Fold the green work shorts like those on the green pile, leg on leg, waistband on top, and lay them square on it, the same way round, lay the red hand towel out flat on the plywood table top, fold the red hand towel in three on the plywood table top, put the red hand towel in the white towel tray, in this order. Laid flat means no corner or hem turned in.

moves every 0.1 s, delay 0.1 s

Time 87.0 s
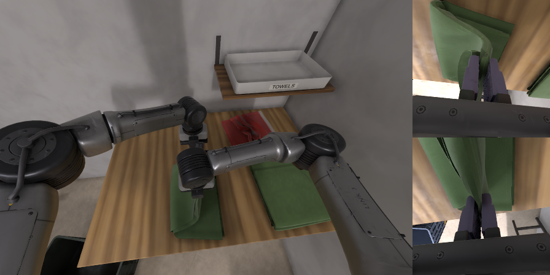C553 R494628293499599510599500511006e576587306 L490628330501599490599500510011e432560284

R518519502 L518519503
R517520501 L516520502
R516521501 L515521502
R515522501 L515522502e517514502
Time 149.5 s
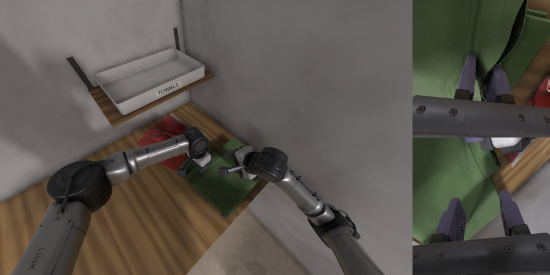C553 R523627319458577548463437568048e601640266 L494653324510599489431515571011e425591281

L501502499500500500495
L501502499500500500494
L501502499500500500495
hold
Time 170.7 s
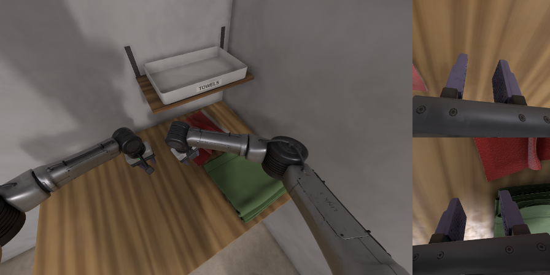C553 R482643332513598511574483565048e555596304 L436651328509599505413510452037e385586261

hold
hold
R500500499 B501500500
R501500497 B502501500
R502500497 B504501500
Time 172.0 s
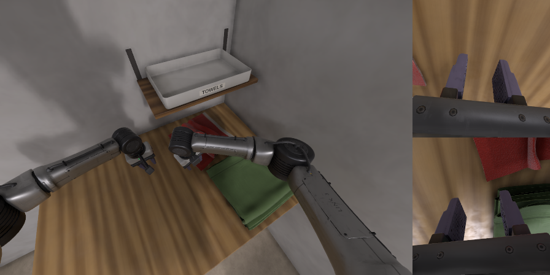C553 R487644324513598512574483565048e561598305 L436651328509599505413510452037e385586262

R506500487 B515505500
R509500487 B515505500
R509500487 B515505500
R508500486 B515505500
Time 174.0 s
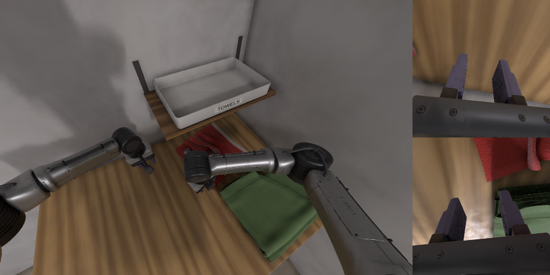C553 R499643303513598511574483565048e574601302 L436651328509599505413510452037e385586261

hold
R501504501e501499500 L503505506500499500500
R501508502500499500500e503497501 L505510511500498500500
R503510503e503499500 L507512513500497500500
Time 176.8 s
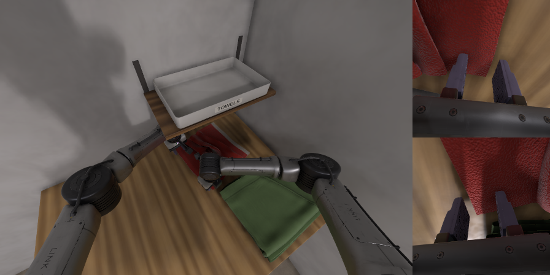C553 R505664310504600504573494568037e583609298 L464664354505600504419507441037e429597281

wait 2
R500503500 L500502500
R501505500 L501504501
R501505500 L501505501
R501505500 L501505500
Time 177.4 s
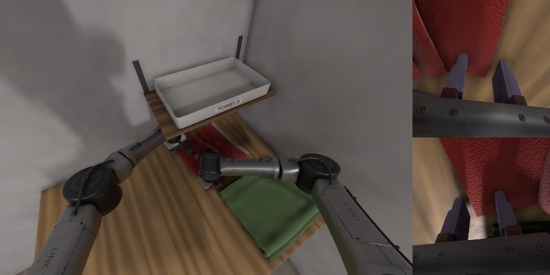C553 R505666310504600504573494568037e583610297 L464665355505600504419507441037e430598281

R500505500 L500505500
R499504500 L500504500
L500503500
hold
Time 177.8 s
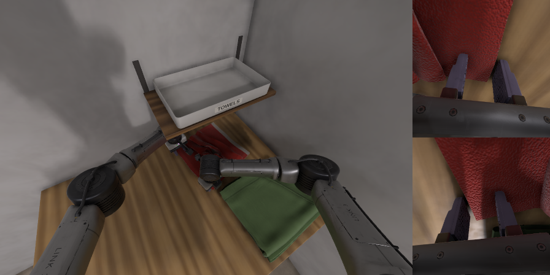C553 R505667310505600504573494568037e583610297 L464667355505600504419507441037e431599281

hold
R501502500500500500495 L500501500500500500496
R502502501501500499490 L501501501500500499491
R502502502 L502502501501500499500
R503502502501500498490 L503502501501500499486
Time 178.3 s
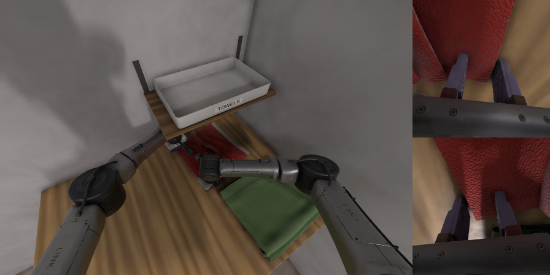C553 R505667310505600505573493568038e583610297 L465667355507600505419508441031e431599281

R504502503502500498500 L503501501501500498500e500498501
R503502502502500498490 L502502501501500498493
R503502502502500498490 L502502501502500498500
R503502502503500497490 L503501501502500497496
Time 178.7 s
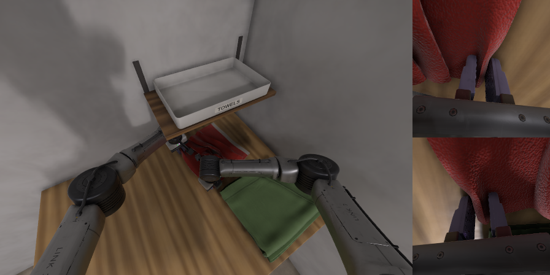C553 R506667312509599509572488568014e583610297 L466667356510599508420513442013e431598280

R502502502504500496500 L502502501503500496500
R502502501504500495496 L502502500504500495495
R503502502503500496500 L502501501503500496500
R503502502502500498500 L503501501501500498500
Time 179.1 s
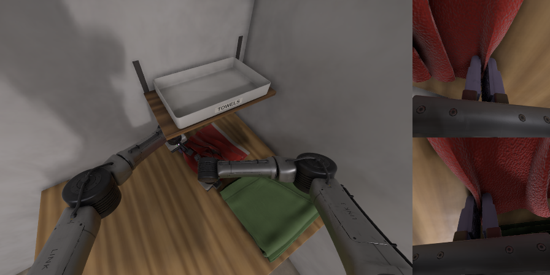C553 R507667312514598513571481567008e581609298 L467667357516598512421520442007e428599280

L503501501501500499500
R503502502
hold
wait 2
R503502502
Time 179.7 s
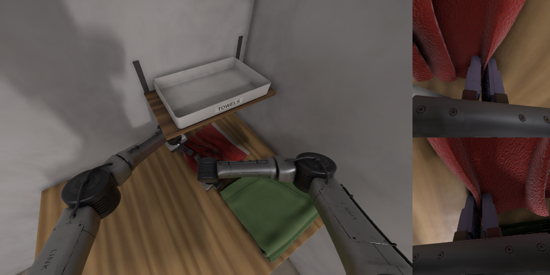C553 R507667313514598514571480567007e581609298 L467667357517598512421521442007e428599280

hold
hold
R503502501501500499495
hold
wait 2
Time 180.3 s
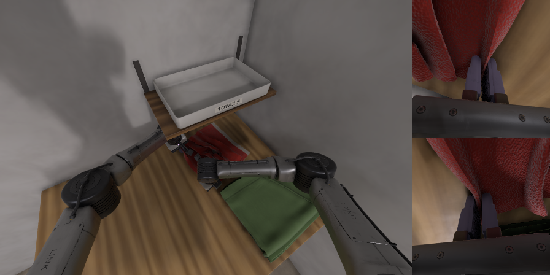C553 R507667313515598514571479567008e581609298 L467667357517598512421521442007e428599280

hold
hold
hold
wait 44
R498498498 L498498498500499499500
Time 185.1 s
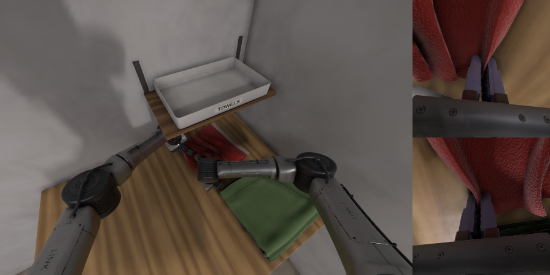C553 R507667313515598514571479567004e581609298 L467667357517598512421521442007e428600280

R495494495500500499500 L494494496
R491492493501500499500 L491491494501499499500
R489491493501500499500 L489490493501499499500
R488491493501500499500 L488492492501498499500
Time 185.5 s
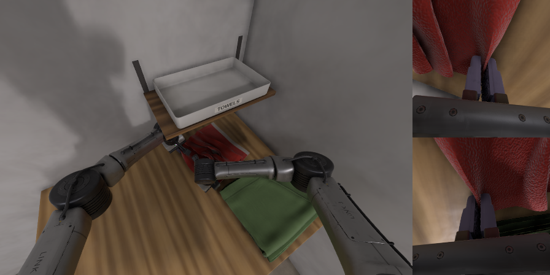C553 R504664310516598515571478567004e578608299 L464664355518597514422523441007e420598278

R487492492501500498500e485494505 L487492492501498498500
R485493490502500498500e482496504 L485493490501498498500
R483494488 L481493488501497499500
R480495486501499498500 L478494486501496499500
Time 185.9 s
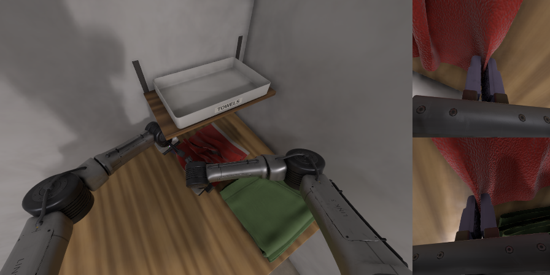C553 R498661306518597517571475566004e571607300 L457661350519597516425525439006e409596274

R478495486502499498500 L476495484501496498500e468494485
R477494486502499498500 L474495482502496498500e466493482
R477494485502499498500 L473495482502495498500e468495481
R477494485502498498500e472491502 L474494482501496498500
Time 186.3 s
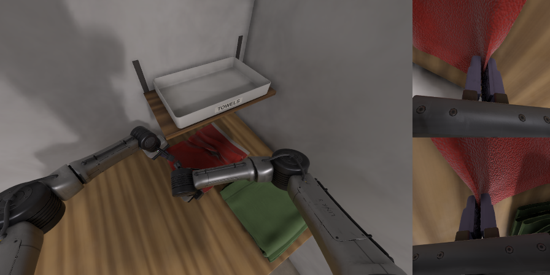C553 R488658300521596520569471567004e559608301 L446658343521596520430529435006e395594267

R480494487502498498500e473484504 L477494483501497498500
R488495492e484488503 L486495490
L496499497500499499500
hold
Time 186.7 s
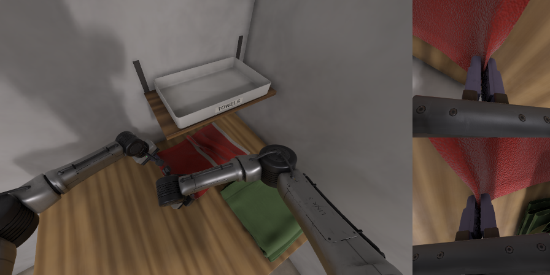C553 R482656296522595522567469567004e552604302 L440656338522595522433531433006e387592261

R502500501
hold
hold
L499500500
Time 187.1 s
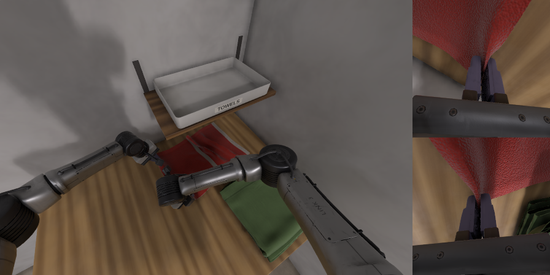C553 R482656296522595522567469567004e552604302 L440656338522595522433531433006e387593261

R500500500
hold
R499500500
hold
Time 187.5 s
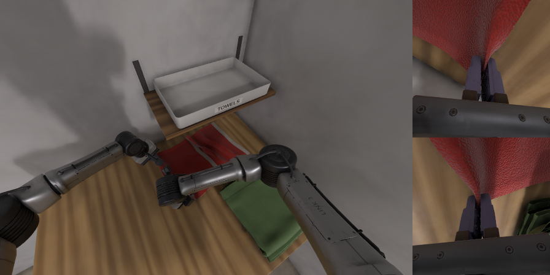C553 R482656296522595522567469567004e552604302 L440656338522595522433531433006e387593261

hold
hold
R493494495502498498500e488489502 L489494492502498499500
R485487490503495497500e476477504 L479487484503496498500
R480482488503494497500e471467504 L472482479504494497500
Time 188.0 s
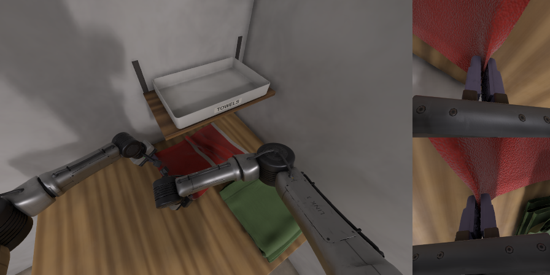C553 R479654294523594525564466569004e547599303 L436654335523594525435533431006e382591256

R482480489504493496500e472467502 L473480479504493496500
R486477492505492496500e474463501 L476477480504492495500
R489476493505492495500e475465499 L478476480505492496500
R489475493505492495500e477466497 L479475480505492496500
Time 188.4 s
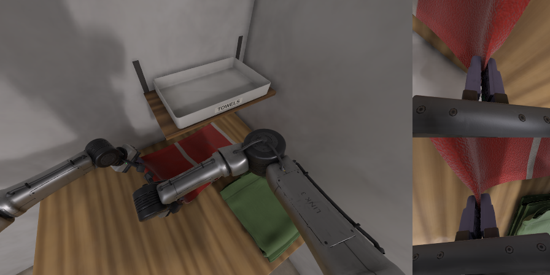C553 R473644290525591534554458573004e535583303 L425644326525591534446542427006e369587243

R490475494505492496500e480465496 L481476481505493496500
R492475496505493497500e484469496 L484476484505493497500
R494475497505494497500e485469494 L487475486505493497500
R494475498505494496500e486466493 L487475487505494496500
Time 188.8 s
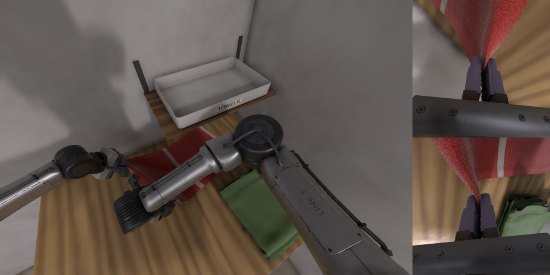C553 R469633288525587543544450574004e528569301 L417633318525586544456550425006e362583230

R494475498506493496500e489470493 L487475486505494497500
R494473499506493497500e491475493 L488473486506493497500
R496473499506493497500e494478494 L490473487506493497500
R497472500506494497500e495470492 L491472489506494497500
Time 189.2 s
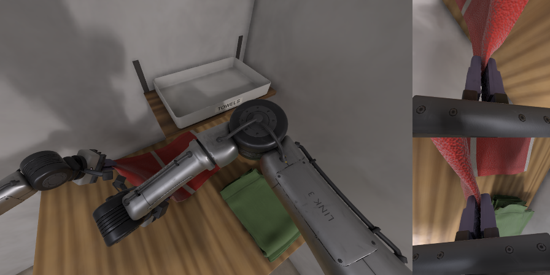C553 R467622287525581553534442574004e524557298 L412621312524581553466559426006e357579219

R497472501506494497500e493463488 L492472490506494497500
R498471502506494497500e498467490 L493472490506494497500
R499472502506494498500e502475493 L495472491506494498500
R500482502504496499500 L498483494
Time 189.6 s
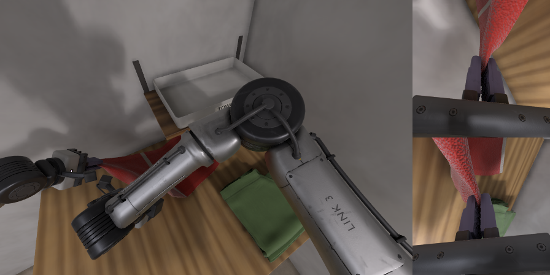C553 R466609288522575562525434571004e523544294 L409609308522575563475566429006e355575210

hold
hold
hold
hold
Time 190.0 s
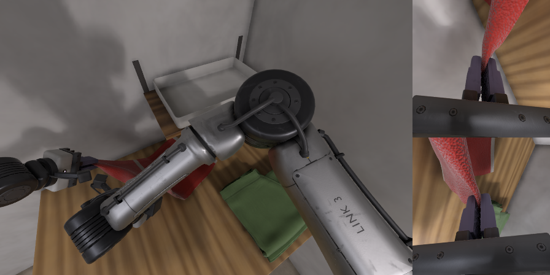C553 R466608288522575563524433571004e523543294 L409608307522574563476567430006e355575209

hold
hold
R501500500
hold
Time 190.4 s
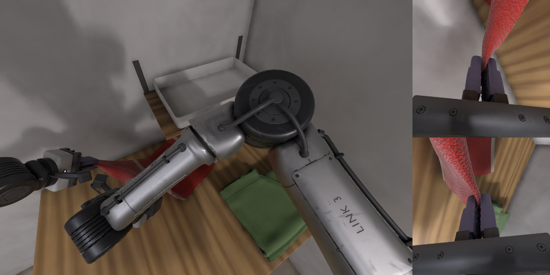C553 R466608288522575563524433571004e523543294 L409608307522575563475567430006e355575209

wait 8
L500499500
R500496500e499495500 L500495500e500495500
R500488500e499487500 L500488501e500488500
R500480500e499480500 L500480501e500480500
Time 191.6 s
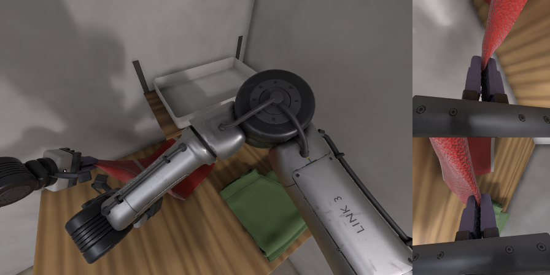C553 R466608288522575563524433571004e523542294 L409608307522574563476567430006e355574209

R500476500e500477499 L500476500e500476500
R500475500e501477499 L500475500e500477500
R500478500e500479499 L500478500e500481500
R500483501e499482500 L500484500e500482499
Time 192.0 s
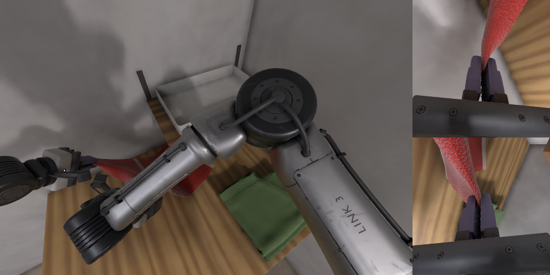C553 R466606288522575563524434571004e524541294 L409606307522574563475567430006e355574209

Re498490500 L500493500e500488499
R500499500
hold
hold
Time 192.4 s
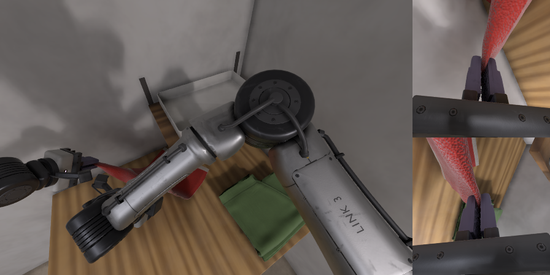C553 R466608288522575563524433571004e523543294 L409608307522575563475567430006e355575209

hold
L500499500
hold
hold
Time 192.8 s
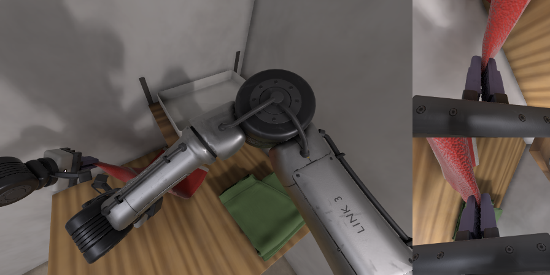C553 R466608288522575563524433571004e523543294 L409608307522575563475567430006e355575209

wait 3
R498496501501498499500 L498496499501498499500
R497492502502497499500 L496492498501497499500
R496490503502497500500 L494490497501496500500
R496489504501496500500 L493489496501496500500
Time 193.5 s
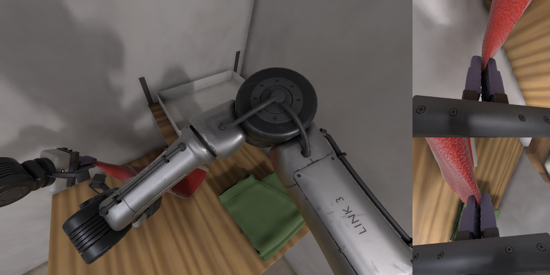C553 R465605289520573565522432570004e523541293 L408605307520574565478568430006e355574208

R495487505501495499500 L493488496501496499500
R494486506501495499500 L492486495501495499500
R493484506501495500500 L491484495501494500500
R493483506501494500500 L490483495501494500500
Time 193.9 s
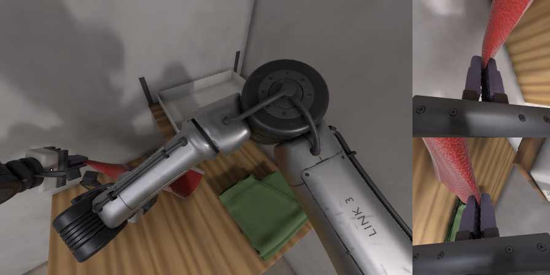C553 R463600291516573567517431571004e525537293 L405600305516573567484569429006e354573204

R493482507502493499500 L490483495501494500500
R493482507502493499500 L490482494501494500500
R492481507501493500500 L490480493501494500500
R491480507501493500500 L490480493501493500500
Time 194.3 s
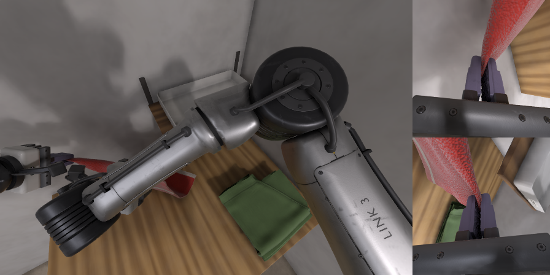C553 R460592294510571569509430571004e527533292 L400592302510572569490570429006e354571201

R491479508502493500500 L489480494502492500500
R490479508502493500500 L489480494502493500500
R490479508502493500500 L490479493501493500500
R490479508502492500500e504489496 L490478493501493500500
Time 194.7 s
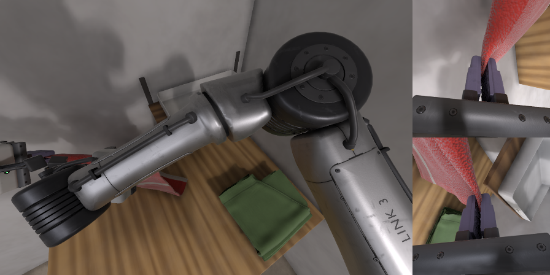C553 R455583297503570571502429570004e529530291 L396583299502570571498571430006e354569198

R489479508502492500500e504489496 L489479493502493500500
R489479508502493500500e503491496 L489479493502492500500
R489479508502493500500 L490479493501492500500
R490478509502492500500 L491479493501493500500
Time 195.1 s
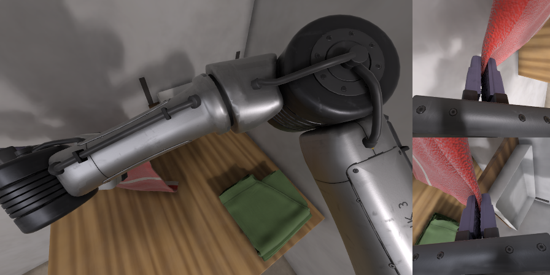C553 R451574301494568573495427568004e530526289 L391574296494568573506573432006e354568196

R489479508501492500500 L492480493502493500500
R489480507501493500500 L492480493502493500500
R489481507502493500500 L492480494501493500500
R490481507502493500500 L492482495501493500500
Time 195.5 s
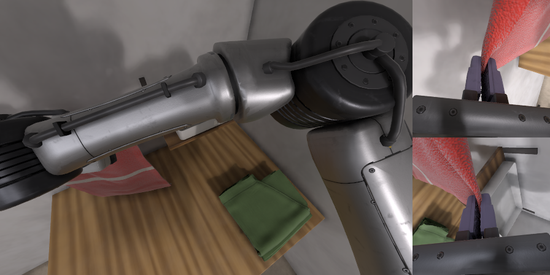C553 R446565304486567573487426566004e531524288 L387565293486567573513575435006e354566196

R490482507501494500500 L493482495501494500500
R490483506501494500500 L493483494501494501500
R490485505502494501500 L493484495501494501500
R492486505502495501500 L494485495501495500500
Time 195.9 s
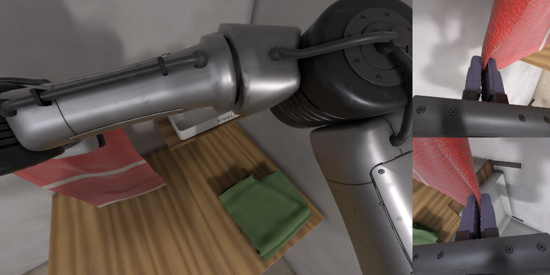C553 R441557307479566573481424563004e531523287 L384557290479566572518576437006e354565197

R493487505501495500500 L495487496501496500500
R493488505501495500500 L496489497501496500500
R493489504501496500500 L496490497501496500500
R494491503501497500500 L497491497501497500500
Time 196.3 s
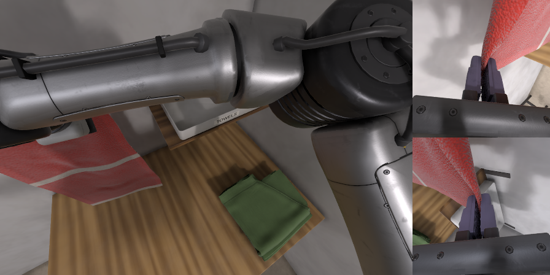C553 R438552309474564572478423560004e531522287 L382552289474565572523576439006e354564198

R497495501
hold
L500500500
hold
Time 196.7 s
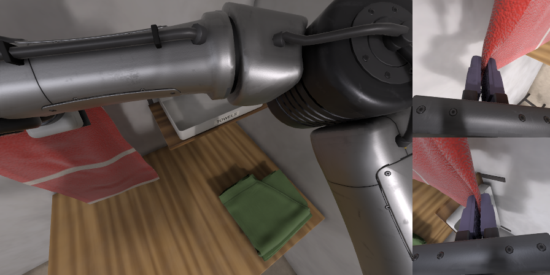C553 R437550310473564572476423559004e531522287 L382550288473564572524577440006e354563198

hold
hold
hold
hold
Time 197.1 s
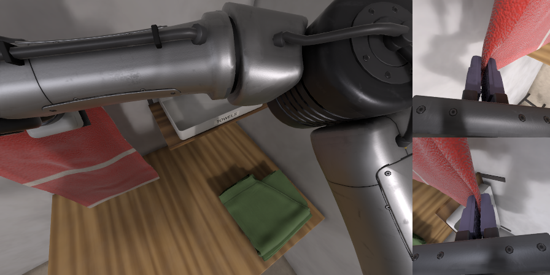C553 R437550310473564572477423559004e531522287 L381550288473564572524577440006e354563198

hold
hold
hold
hold
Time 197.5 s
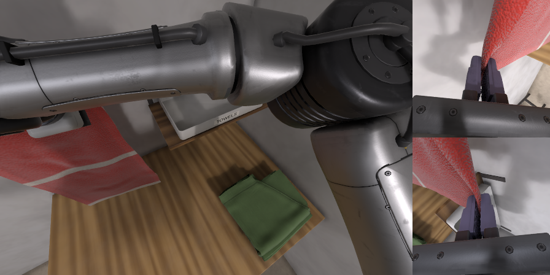C553 R437550310473564572477423559004e531522287 L381550288473564572524577440006e354563198

hold
hold
hold
hold
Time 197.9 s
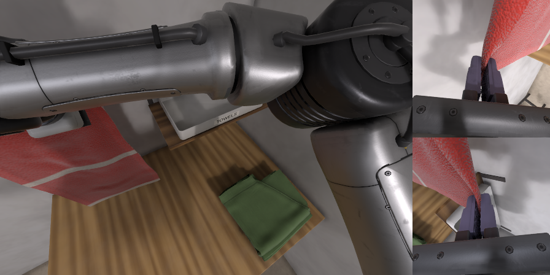C553 R437550310473564572477423559004e531522287 L381550288473564572524577440006e354563198

hold
hold
hold
hold
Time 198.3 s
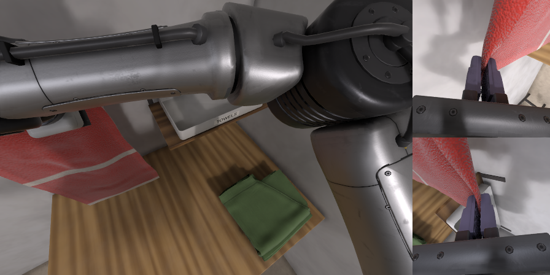C553 R437550310473564572477423559004e531522287 L381550288473564572524577440006e354563198

hold
hold
hold
hold
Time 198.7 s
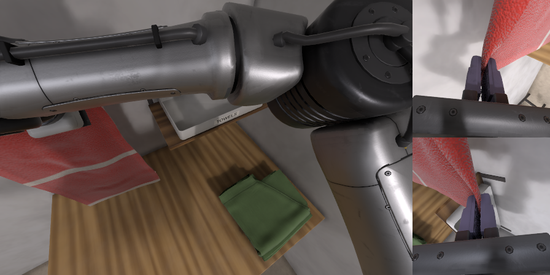C553 R437550310473564572477423559004e531522287 L381550288473564572524577440006e354563198

hold
L500500501
R501500502500500500500e501497498 L500500502e500496500 B499500501
R501500503 L501500504 B499499502
R502500504500501500500 L502499506 B498499504
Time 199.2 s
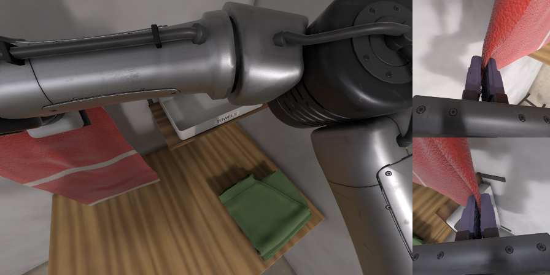C553 R437550310473564572477423560004e531521286 L382550289473564572524577440006e354562198

R504500507 L503500509500501500500 B496499506
R504499508500501500500 L502500510500502500500 B495499508
R505500509500502500500 L504501513500502500500 B495498510
R506500511500502500500 L505500516500502500500 B494498511
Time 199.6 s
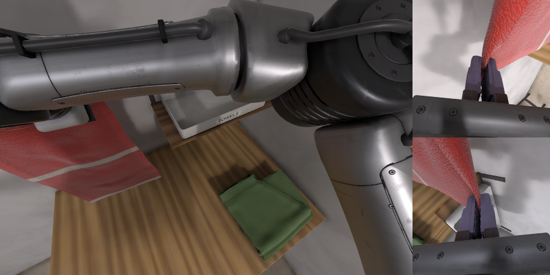C553 R439550313474564572478423560004e532522287 L383550293474564572522577440006e355562202

R508500513501502500500 L507499519500503500500 B493498513
R508500513500503500500 L506499519500503500500 B492497514
R510500515500503500500 L508500521500503500500 B491497516
R511500517500503500500 L509500523500503500500 B490498517
